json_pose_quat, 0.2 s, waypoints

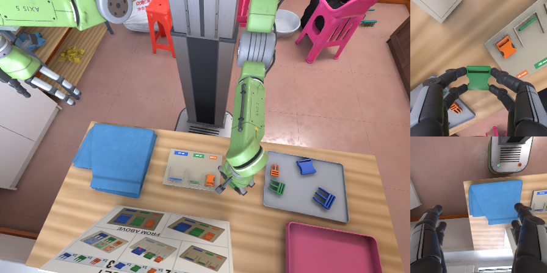R 358 -369 297, 0 0 -100, 0 100 0, 126, tips 18 -74 147, 18 74 147, -18 74 147, -18 -74 147. L 452 222 79, 0 1 -100, -59 -81 -1, 40, tips 18 28 146, 18 -28 146, -18 -28 146, -18 28 146. Base. Camera 603 161 733, -41 -10 -91, -21 98 -2
{"right": {"position": [0.358, -0.369, 0.297], "rotation": [0.001, 0.000, -1.000, 0.000], "gripper": 0.126, "thumb": [0.018, -0.074, 0.147], "index": [0.018, 0.074, 0.147], "middle": [-0.018, 0.074, 0.147], "ring": [-0.018, -0.074, 0.147]}, "left": {"position": [0.452, 0.222, 0.079], "rotation": [0.007, -0.951, 0.309, 0.003], "gripper": 0.040, "thumb": [0.018, 0.028, 0.146], "index": [0.018, -0.028, 0.146], "middle": [-0.018, -0.028, 0.146], "ring": [-0.018, 0.028, 0.146]}, "base": [0.000, 0.000, 0.000]}

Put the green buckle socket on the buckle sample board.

{"left": {"position": [0.449, 0.160, 0.069], "rotation": [0.003, -0.986, 0.167, 0.001], "gripper": 0.025, "thumb": [0.018, 0.019, 0.145], "index": [0.018, -0.016, 0.143], "middle": [-0.018, -0.016, 0.143], "ring": [-0.018, 0.016, 0.144]}}
